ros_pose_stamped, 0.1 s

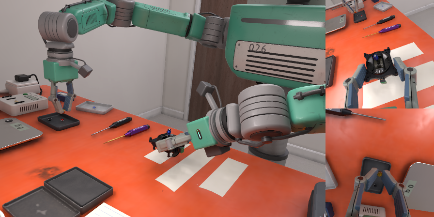R 600 -412 60, 0 0 -100, 100 7 0, 11. L 541 -70 62, -7 -83 -56, -99 10 -2, 58. Base. Camera 961 223 310, -75 -58 -32, -63 77 7
right_pose: {position: {x: 0.5999, y: -0.4123, z: 0.0600}, orientation: {x: -0.681, y: -0.732, z: -0.002, w: 0.000}}
right_gripper: {position: 0.0107}
left_pose: {position: {x: 0.5413, y: -0.0701, z: 0.0622}, orientation: {x: 0.588, y: -0.658, z: 0.322, w: 0.343}}
left_gripper: {position: 0.0580}
base: {forward: 0.0000, left: 0.0000, turn_left: 0.000}

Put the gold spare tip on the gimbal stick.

right_pose: {position: {x: 0.5917, y: -0.3671, z: 0.0890}, orientation: {x: -0.572, y: -0.820, z: -0.002, w: 0.001}}
right_gripper: {position: 0.0076}
left_pose: {position: {x: 0.5413, y: -0.0697, z: 0.0624}, orientation: {x: 0.588, y: -0.658, z: 0.323, w: 0.343}}
left_gripper: {position: 0.0487}
